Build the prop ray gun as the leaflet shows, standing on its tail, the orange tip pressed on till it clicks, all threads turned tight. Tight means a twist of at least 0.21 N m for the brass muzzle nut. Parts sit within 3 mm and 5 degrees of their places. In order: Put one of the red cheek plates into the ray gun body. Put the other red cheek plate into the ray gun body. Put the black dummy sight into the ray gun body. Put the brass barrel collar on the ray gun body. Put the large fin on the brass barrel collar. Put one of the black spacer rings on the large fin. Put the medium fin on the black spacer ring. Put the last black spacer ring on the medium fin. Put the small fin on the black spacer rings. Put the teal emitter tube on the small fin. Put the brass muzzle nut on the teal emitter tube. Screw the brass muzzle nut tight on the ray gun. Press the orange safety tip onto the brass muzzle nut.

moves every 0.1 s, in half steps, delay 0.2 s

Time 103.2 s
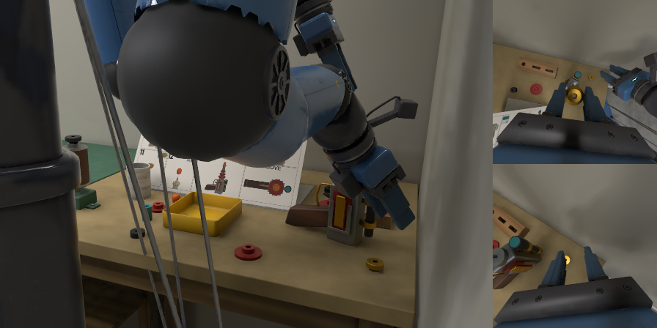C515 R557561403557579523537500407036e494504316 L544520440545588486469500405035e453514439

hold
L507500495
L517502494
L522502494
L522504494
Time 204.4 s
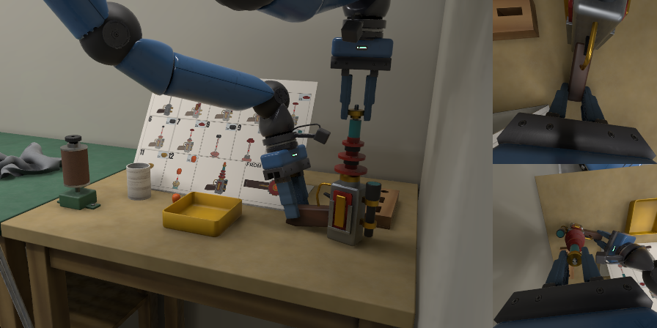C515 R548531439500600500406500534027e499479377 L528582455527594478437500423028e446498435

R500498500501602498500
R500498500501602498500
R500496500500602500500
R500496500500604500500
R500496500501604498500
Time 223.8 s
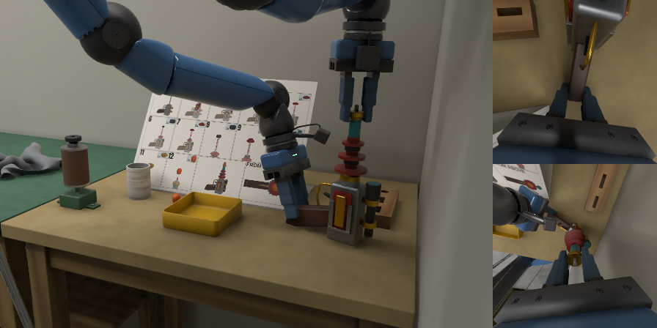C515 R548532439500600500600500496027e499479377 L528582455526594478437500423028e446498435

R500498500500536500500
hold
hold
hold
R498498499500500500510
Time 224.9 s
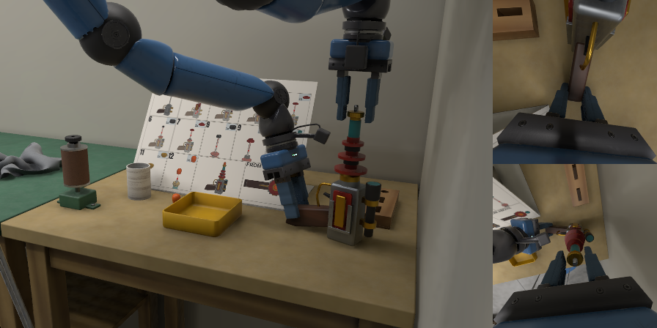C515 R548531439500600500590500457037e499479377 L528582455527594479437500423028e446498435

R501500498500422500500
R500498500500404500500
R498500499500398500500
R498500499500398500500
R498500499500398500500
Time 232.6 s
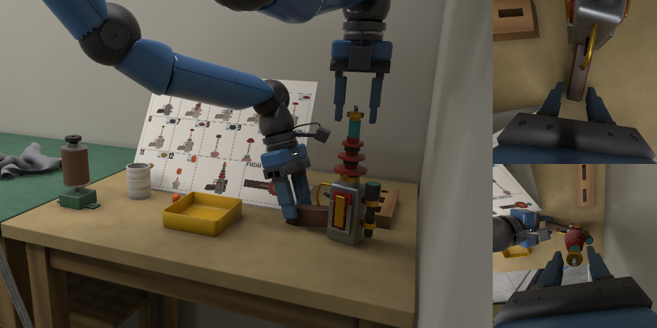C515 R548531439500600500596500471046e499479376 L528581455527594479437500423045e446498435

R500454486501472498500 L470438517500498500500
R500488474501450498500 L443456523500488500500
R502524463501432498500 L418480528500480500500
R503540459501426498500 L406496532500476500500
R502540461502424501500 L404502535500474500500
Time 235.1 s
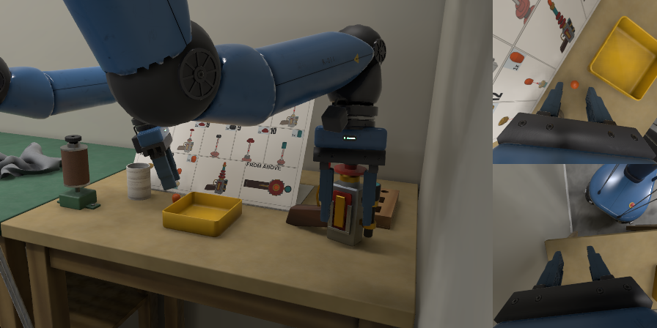C515 R536561395500598481402504521046e482505348 L461577482531595500502499400045e401515415

R469510475489426495500
R473508475490426494500
R478506474493424493500
R483506475493424493500
R488504474493424493500
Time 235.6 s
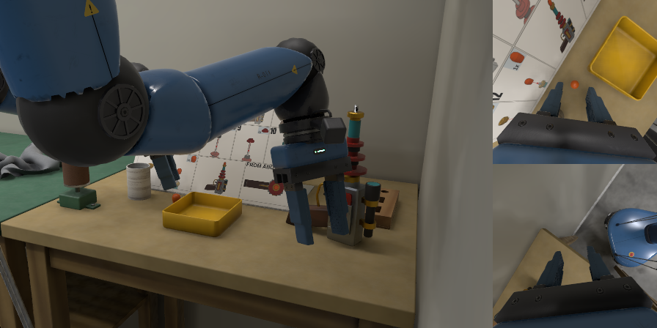C515 R527563388521595479414508450046e469512338 L461577482531595500502499400045e401515415

R494502472493424493500
R498498470492424495500
R505496470492424495500
R513494468492426495500
R521490468491430496500
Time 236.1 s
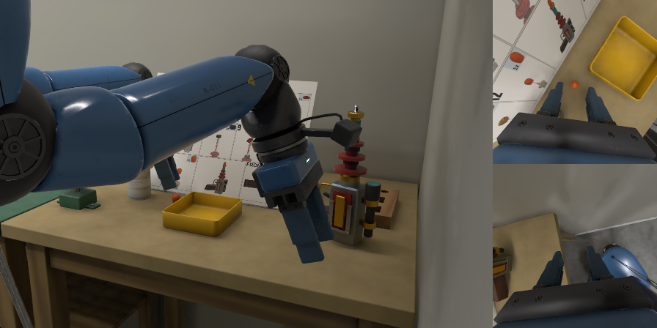C515 R525564380537593494469507405046e456515321 L461577482531595500502499400045e401515415

R520490472492446497500
R516494482495464497500
R510496492497482498500
hold
hold
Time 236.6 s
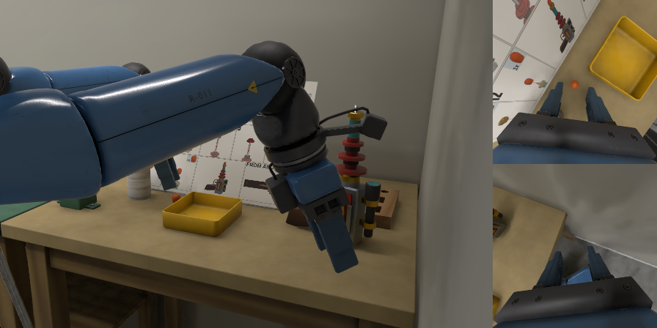C515 R530562373540591508519501402046e449515314 L461577482531595500502499400045e401515415

hold
hold
L506512499
L513526499502500501500
L513532499
L512532500
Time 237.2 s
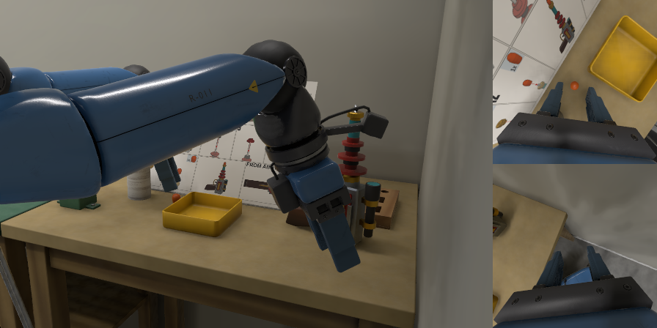C515 R530562373540591508520500402046e449514314 L462579482531595500502500400045e401515415

L509526501
L504516500
R498500499 L501508498
hold
L500498500
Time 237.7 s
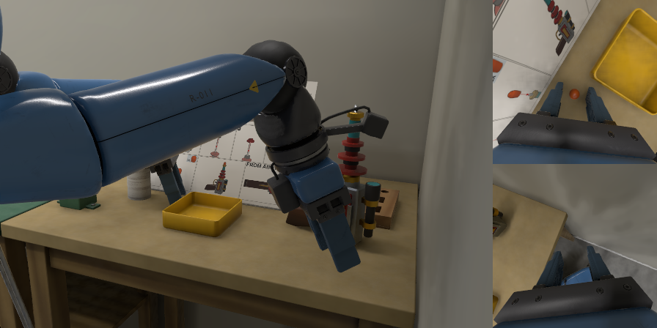C515 R530562373540591508520500402046e449515314 L465586482531595501502500400045e402515417

hold
L500500500500500500460
L500500500500500500460
L500500500500500500460
hold
L500500500500500500468
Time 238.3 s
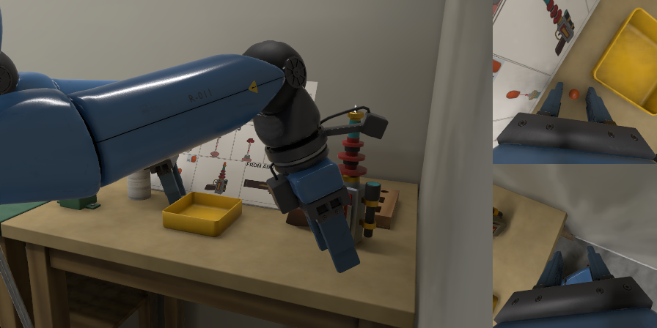C515 R530562373540591508520500402046e449514314 L465586482531595501502500400045e402515417

hold
L500496500
L500484500
L501468498500502500500
L511448490500508500500
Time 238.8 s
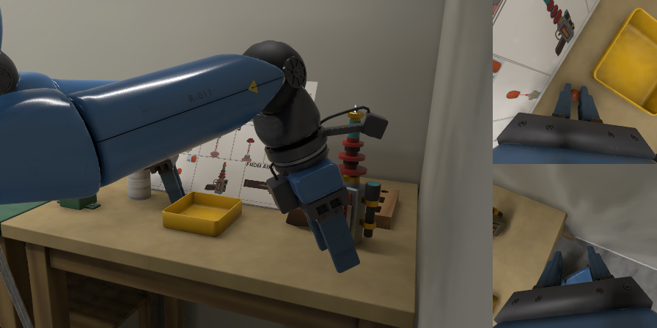C515 R530562373540591508520500402046e449514314 L465586482531595501502500400018e402515417

L527434480500512500500
L548432469500514500500
L565438461500514500500
L574442459498512499500
L574442459498512499500
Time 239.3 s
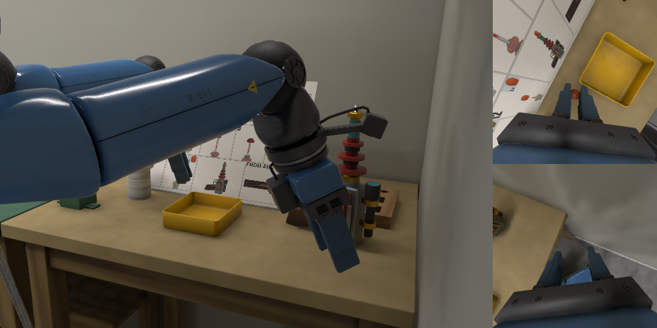C515 R530562373540591508520500402046e449514314 L471571478531595499494501400018e403515416

L575442458498510499500
L575442458498510499500
L575444458500508500500
L575444458500506500500
L575444458498506499500
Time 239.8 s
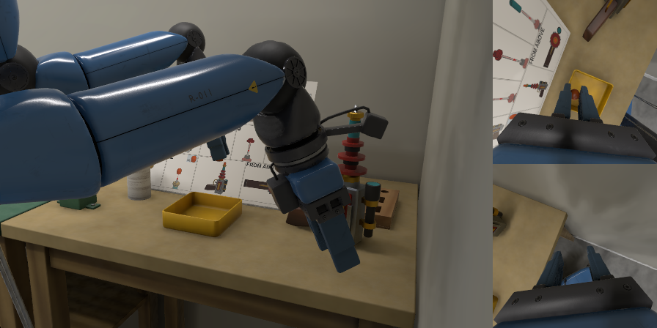C515 R530562373540591508520500402046e449514314 L491555467530595495483501401018e411513421

L574444459498506499500
L575444460
L575444460
L575444460
L577444462
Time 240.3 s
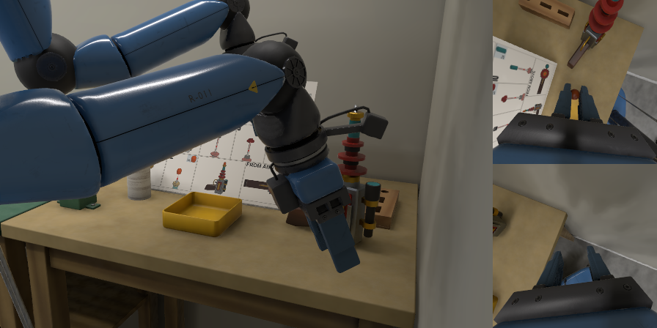C515 R530562373540591508520500402046e449514314 L512540455530595494479500402018e426509425

L577444462500498500500
L579446463500496500500
L576448463500494500500
L570452469501494498500
L547478478501496498500
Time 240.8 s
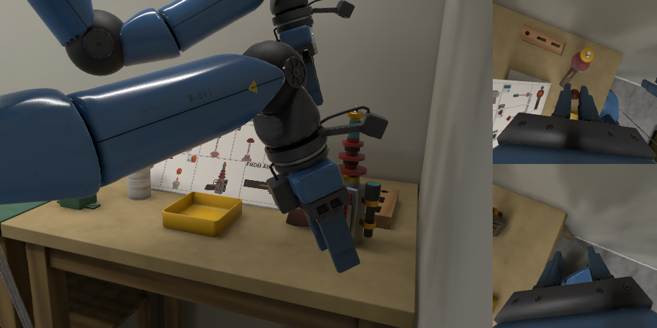C515 R530562373540591508520500402046e449514314 L533525445530595494480500402018e446500426

L526504486
L510508495498498499500
hold
hold
hold
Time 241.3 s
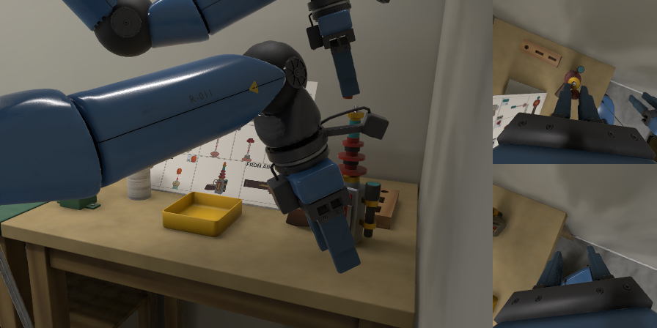C515 R530562373540591508520500402046e449514314 L545520439530595495484500401018e455494425

hold
hold
L508502498
L516502498
L518504497
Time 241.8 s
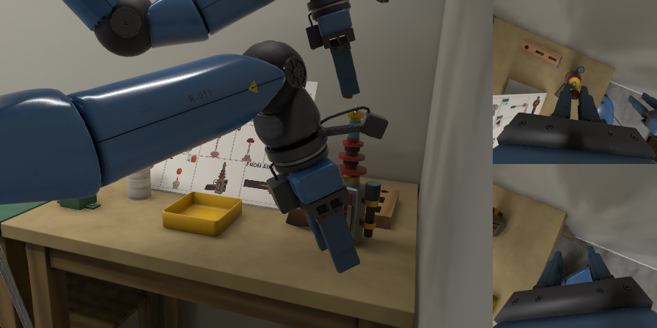C515 R530562373540591508520500402046e449514314 L545520439531595495484500401018e455494425

L516506498
L510508499
L503508499
L500508500
L497508501
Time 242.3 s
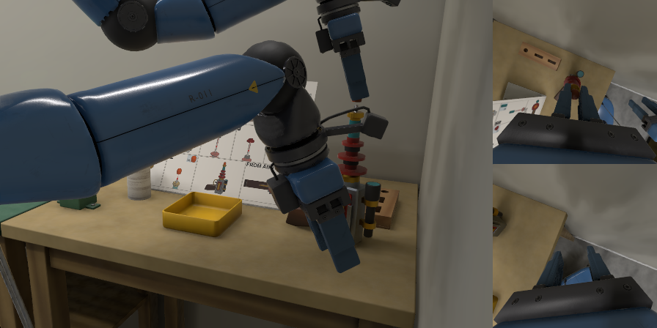C515 R530562373540591508520500402046e449514314 L549522439530595495484500401018e458492425

L497508501
L500510500
L500508500
L500506500
L500504500
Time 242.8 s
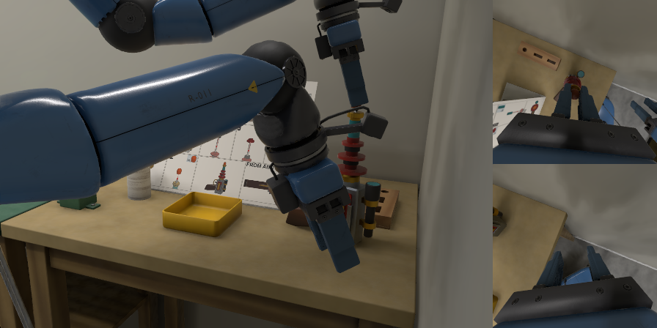C515 R530562373540591508520500402046e449514314 L549524439530595495484500401018e457492425

hold
hold
L500506500
L500510500
L501512498
L501516498
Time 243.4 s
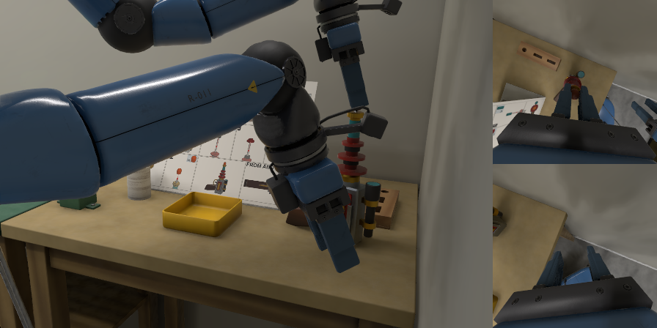C515 R530562373540591508520500402046e449514314 L549525439531595495484500401018e457493425

L503518499
L503520499
hold
hold
L501516498
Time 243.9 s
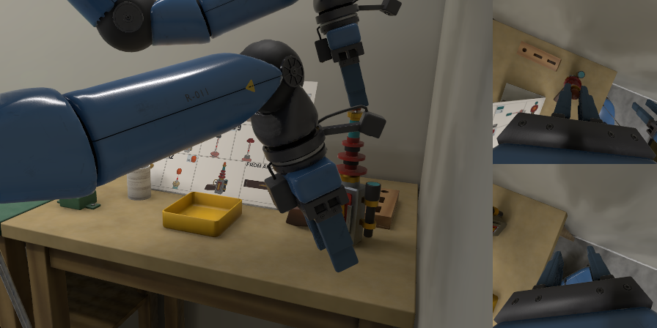C515 R529562373540591508520500402046e449514314 L549525439531595495484501401018e457492425

L501512498
L501508498
L500504500
L498500499
L498496499
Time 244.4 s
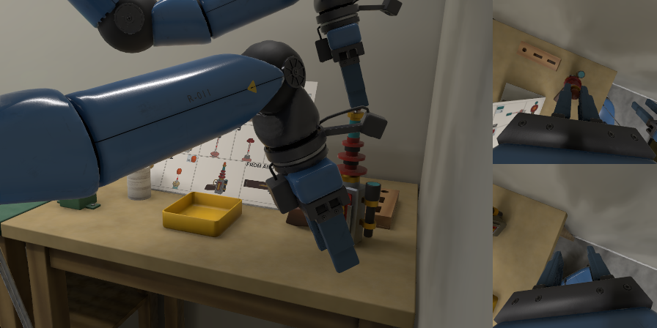C515 R530562373540591508520500402046e449515314 L549525439531595495484500401018e457493425

hold
hold
L498494499500500500540
L498494499500500500540
L500494500500500500540
L500498500500500500532
